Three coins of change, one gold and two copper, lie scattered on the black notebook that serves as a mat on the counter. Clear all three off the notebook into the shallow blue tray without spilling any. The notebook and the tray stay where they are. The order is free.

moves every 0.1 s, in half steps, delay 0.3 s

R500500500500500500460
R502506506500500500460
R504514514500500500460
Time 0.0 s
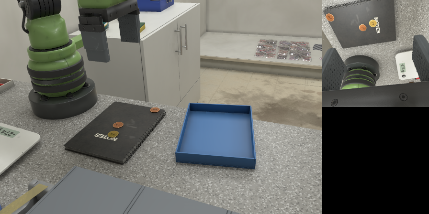C529 R477541376500600500458500409094

R510530528500500500478
R514548544
R518568561
R522584575
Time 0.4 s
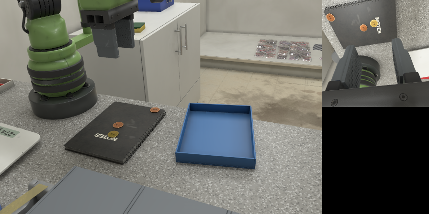C529 R478543378500600500458500409036

R525592584
R526596588
R526596588
R527598586
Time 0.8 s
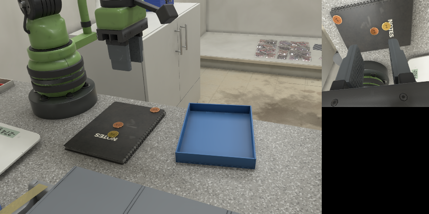C529 R481554387500600500458500409036

R523594577
R519590563
R515582548
R511572532
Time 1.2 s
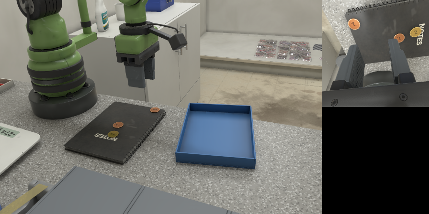C529 R486570402500600499458499409036

R506556521
R503540512
R501524504
hold
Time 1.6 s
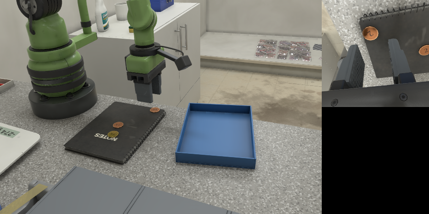C529 R488584409500600500458500409036

R500504500
hold
hold
hold
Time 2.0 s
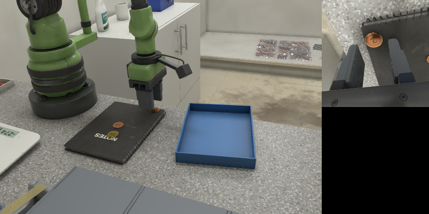C529 R488588410500600500458500409036

R502504499
R502508499
R504510499
R502510499
R504510499
R502510499
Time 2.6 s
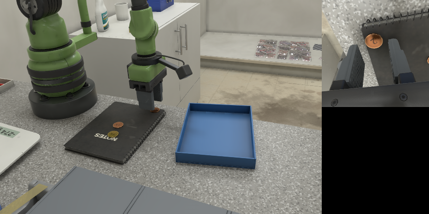C529 R488588410500600500458500409036

R502512499
R502512499
R502510499
hold
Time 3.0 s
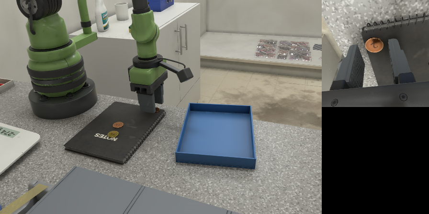C529 R489590410500600500458500409036

R500506500
R500506500
R500506500
R500506500
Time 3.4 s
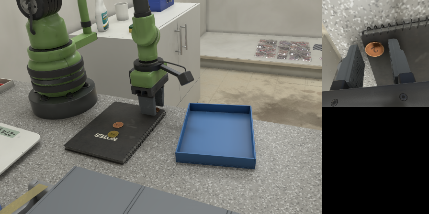C529 R489592410500600500458500409036

R500500500
hold
hold
hold
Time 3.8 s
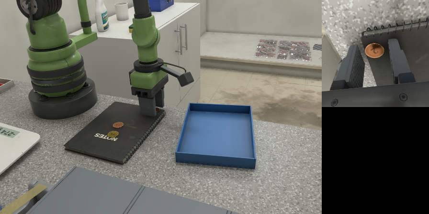C529 R489592410500600500458500409036

hold
hold
R500500500500500500482
hold
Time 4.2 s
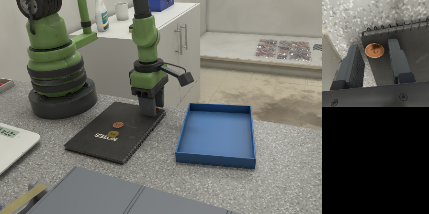C529 R489592410500600500458500409036

hold
hold
hold
R500500500500500500494
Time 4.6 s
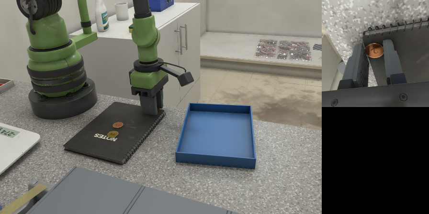C529 R489592410500600500458500409024

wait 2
R502486499
R507472496
R527454486
R555448475
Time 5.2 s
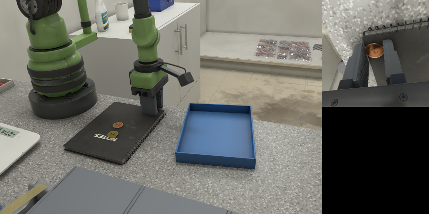C529 R489592410500600500458500409023

R589458460
R613474449500502500500
R621488443
R623494442
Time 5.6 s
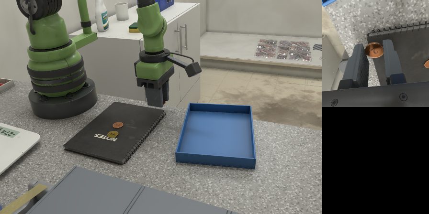C529 R497584407500600500458500409023

R614510447
R602526454
R574546466499502498500
R544558480
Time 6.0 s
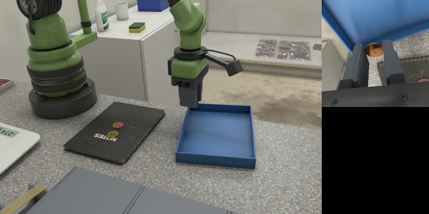C529 R514583398499600500458500409023

R522556490
R509544495
R504528499
hold
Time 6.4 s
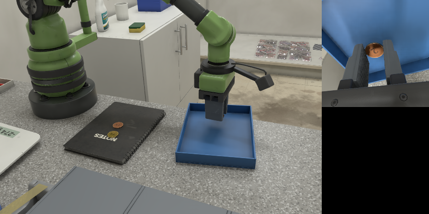C529 R526590393499600500457500410023

R500506500
hold
hold
R500488500500500500519
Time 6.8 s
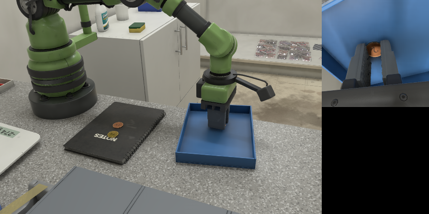C529 R527594393500600500457500410017

R498474501500502500500
R487452497500508500500
R470438496500516500500
R437444490500522500500
R407462484500526500500
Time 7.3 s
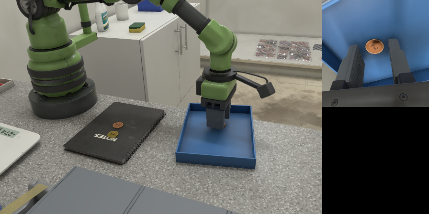C529 R527592393500600500456500410036

R383482482500528500500
R373494480501532502500
R369500481501532502500
R368504479501534502500
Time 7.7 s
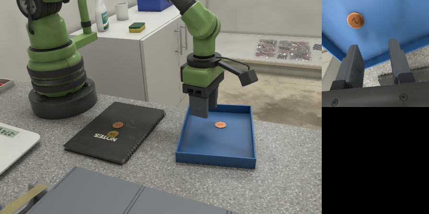C529 R514583390501600500444500417036

R368506479501534502500
R373506480501534502500
R384506483501532502500
R397506486499530502500
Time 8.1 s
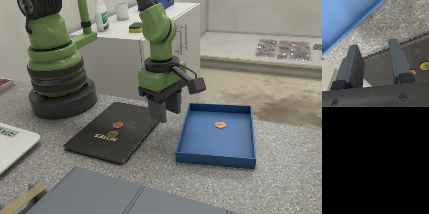C529 R495583387501600500431501428036

R416512487498528501500
R435516490500524500500
R457520493501516502500
R474518495501508502500
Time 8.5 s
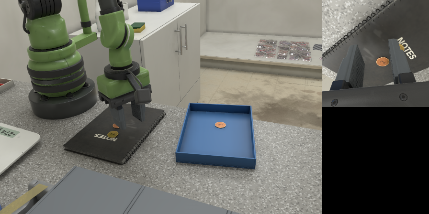C529 R476584384500600500419500442036

R487514497
hold
hold
hold
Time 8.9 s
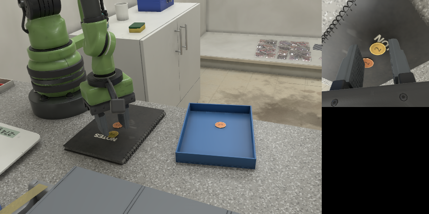C529 R468587383500600500414500449036

hold
R501512502500508500500
R499522504500514500500
R499526504500514500500
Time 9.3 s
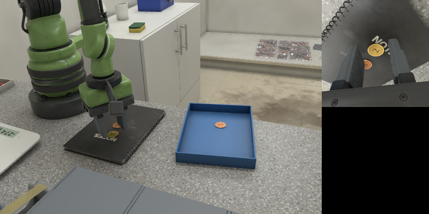C529 R468588383500600500414500449036

R499522502
R501514502
hold
hold
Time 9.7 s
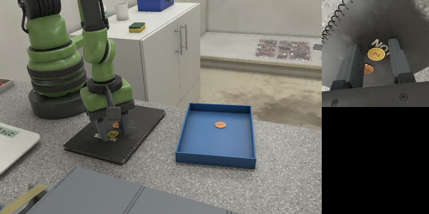C529 R468591384500600500411500455036

hold
R500500500500500500482
hold
hold
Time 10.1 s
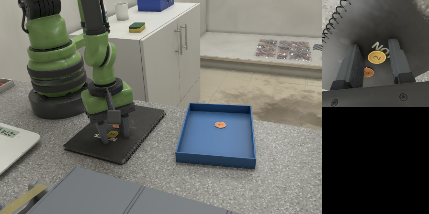C529 R468592384500600500411500455036

hold
R500500500500500500494
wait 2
R500488500
R506474500
R529456499
R557446497
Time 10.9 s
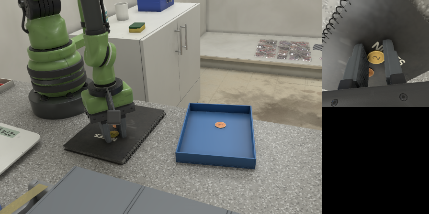C529 R468592384500600500410500455023

R592456496
R619474495
R636488497
R642494497499500498500
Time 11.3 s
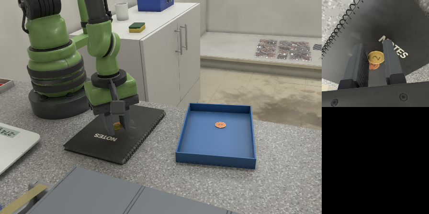C529 R472586384500600500410500455023

R642496497
R640502498
R626516497
R605534497
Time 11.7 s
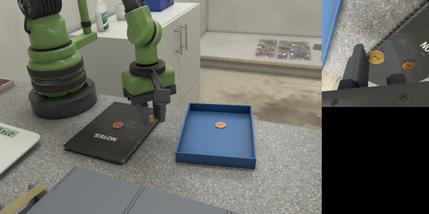C529 R496583383499600500411499455023

R572550497
R543558499
R520552499
R508540500
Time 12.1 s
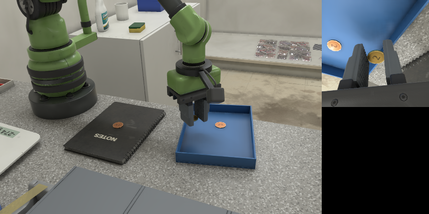C529 R516586382499600500410499455023

R502524499
hold
hold
hold
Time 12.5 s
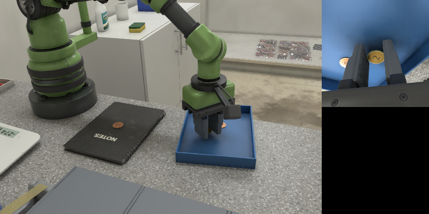C529 R520593382500600500410500455023

hold
R500500500500500500513
hold
hold
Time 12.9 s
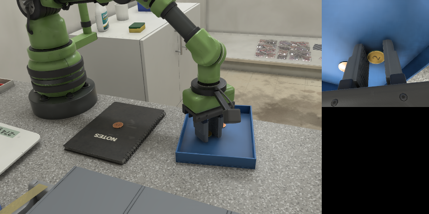C529 R520594382500600500411500455023

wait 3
R500488500
R496472501501498502500
R485450504501494502500
R467434507500488500500
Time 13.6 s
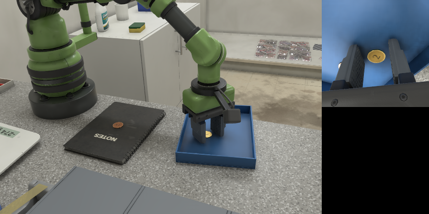C529 R520594382500600500411500455036

R434444516500484500500
R403464524500482500500
R382486530500478500500
R370496531501478502500
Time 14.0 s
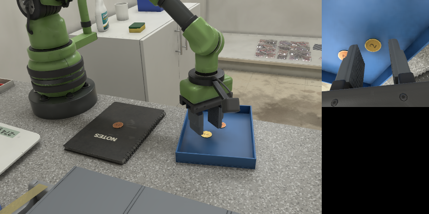C529 R516586383500600500412500452036

R366502532501476502500
R366504534501476502500
R376506531501476502500
R389506528501478502500
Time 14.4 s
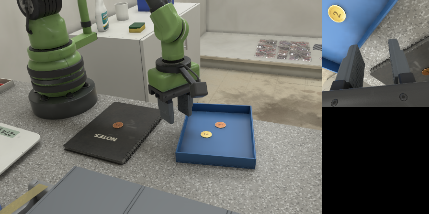C529 R497583387500600499419500441036

R409510522501480502500
R427516520502482499500
R450520513502486499500
R471520508
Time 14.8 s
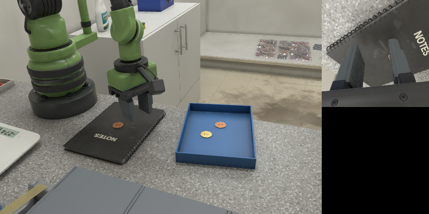C529 R479584392500600499427500432036

R486514502501496502500
hold
hold
hold
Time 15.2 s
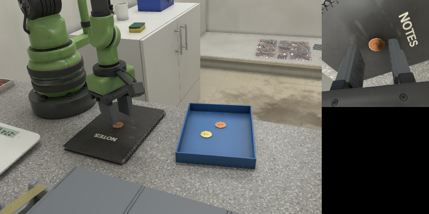C529 R469587394501600500433500426036

hold
hold
R502512501
R503522503
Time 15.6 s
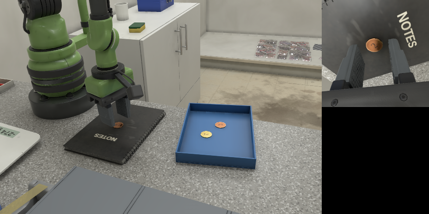C529 R469588394500600500433500426036

R502526501
R502522501
R502514499
hold
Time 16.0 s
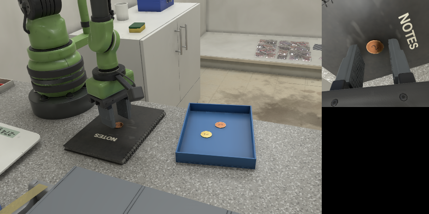C529 R469589394500600500433500426036

hold
hold
hold
R500500500500500500482
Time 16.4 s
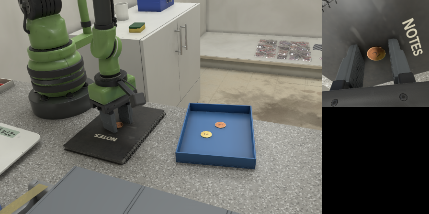C529 R469592394500600500433500426036

hold
hold
hold
hold
hold
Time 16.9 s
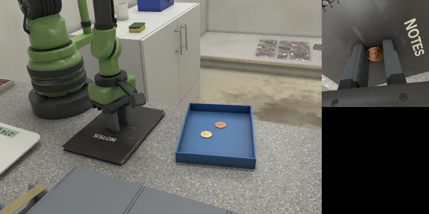C529 R469592394500600500433500426023

R500488500
R506476498
R523458492
R543450484
R573456470
R599470461
R616484454499500498500
